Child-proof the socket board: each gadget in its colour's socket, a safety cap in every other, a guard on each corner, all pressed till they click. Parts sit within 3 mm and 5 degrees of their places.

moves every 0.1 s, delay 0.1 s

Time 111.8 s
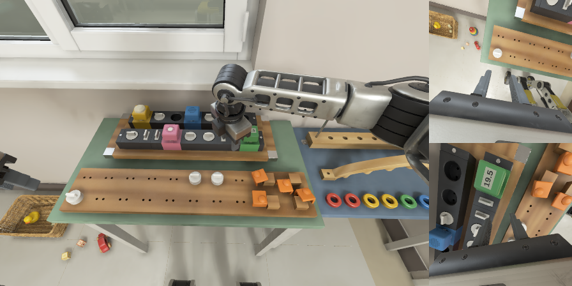C552 R511607334507599514559507420039e574547301 L403585292501599517600500497040e373511220 E502552

R488510474507462493500
R487510474506462493500
R487510475506463493500
R488512478505468494500
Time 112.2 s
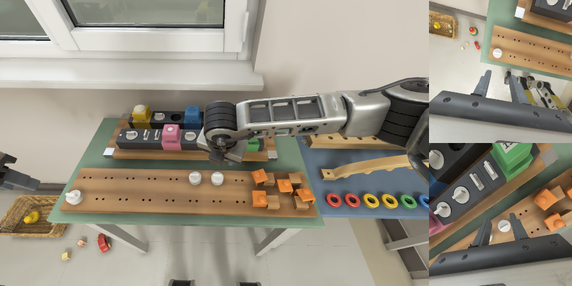C552 R505612323505596529595505468039e573546302 L403585292501599517600500497040e373511220 E502552

R491514482504475496500
R495511490502486498500
R498506497
R500503500
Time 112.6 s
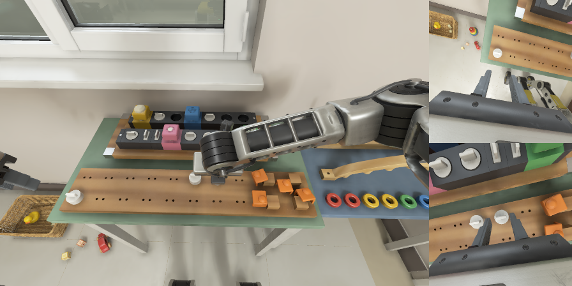C552 R502616317500594535600500499039e571547302 L403585292501599517600500497040e373511220 E502552

Re501504499
hold
hold
R500507501
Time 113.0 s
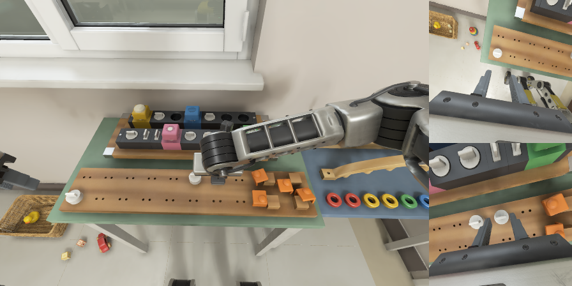C552 R502617317500594534600500498039e571548302 L403585292501599517600500497040e373511220 E502552

R500514501
R500514500
R500510500
R500506500
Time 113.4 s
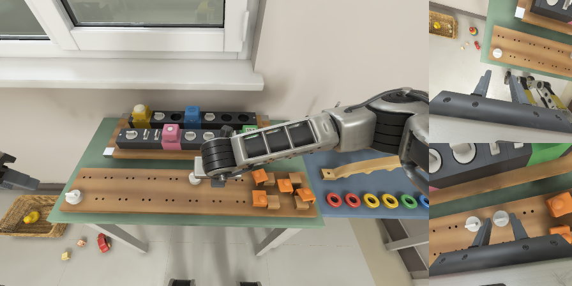C552 R502622317501594534600500498039e571550301 L403585292501599517600500497040e373511220 E502552

hold
hold
R500500500500500500460
hold
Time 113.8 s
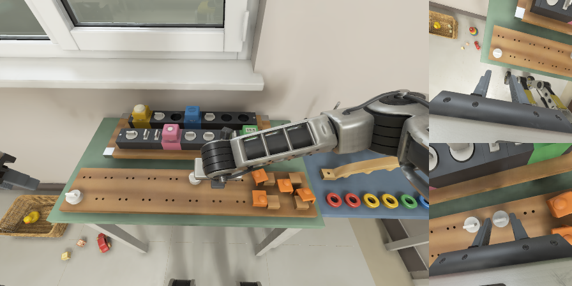C552 R502623317501594534600500498039e571551301 L403585292501599517600500497040e373511220 E502552

hold
hold
R500498500
R500488500
R500476500
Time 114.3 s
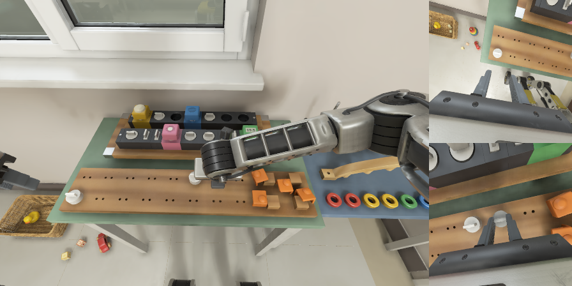C552 R502622317501594534600500498024e571550301 L403585292501599517600500497040e373511220 E502552

R501465501
R501458504
R503460516
R505468529
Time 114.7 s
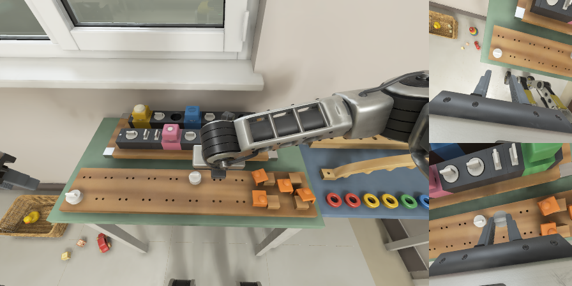C552 R502608318500594535600500498024e573543303 L403585292501599517600500497040e373511220 E502552

R506481539
R507491545
R508495548
R508495548
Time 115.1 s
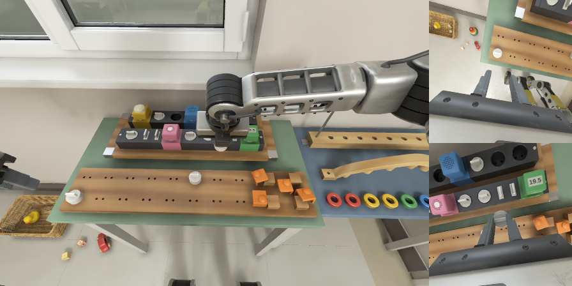C552 R505598334501594534600500498024e575536303 L403585292501599517600500497040e373511220 E502552

R507495547
R507495547
R508497547
R508501545
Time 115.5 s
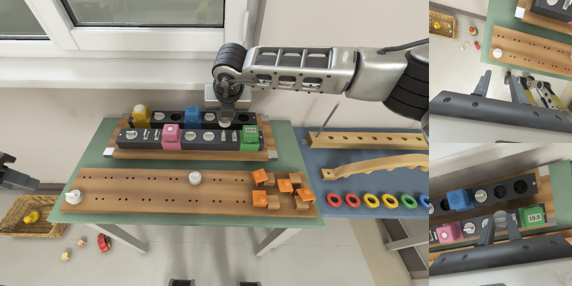C552 R508596355501594534600500498024e572534304 L403585292501599517600500497040e373511220 E502552

R505513533
R503522518
R501518507
R500509502
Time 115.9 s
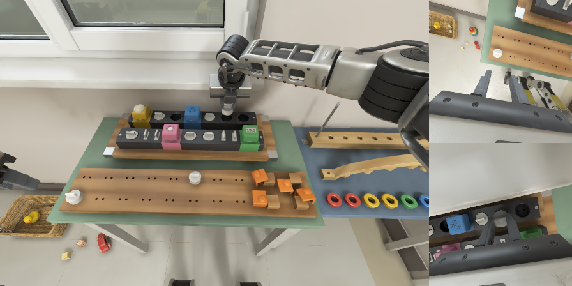C552 R511601370500594534600500498024e565537305 L403585292501599517600500497040e373511220 E502552

R500503500500501500500
R500502499
hold
hold
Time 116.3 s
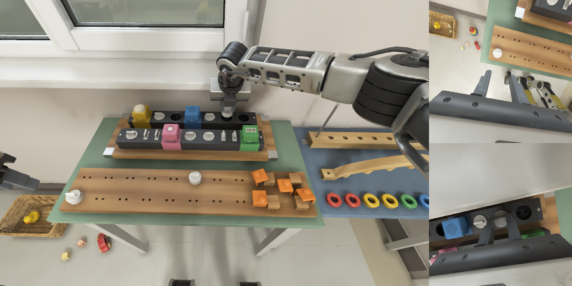C552 R511603370501594534600500497024e564538305 L403585292501599517600500497040e373511220 E502552

hold
R499506500
R499512500
R500515499
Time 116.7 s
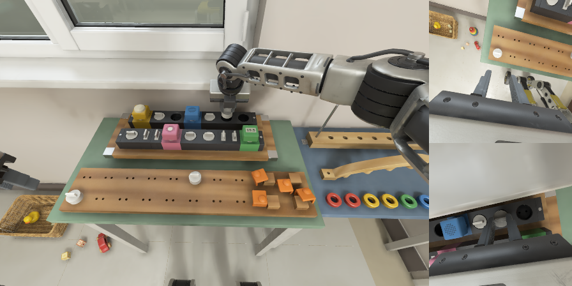C552 R511605370501594534600500497024e564539305 L403585292501599517600500497040e373511220 E502552

R500514500
R500515500
R500516500
R500517500
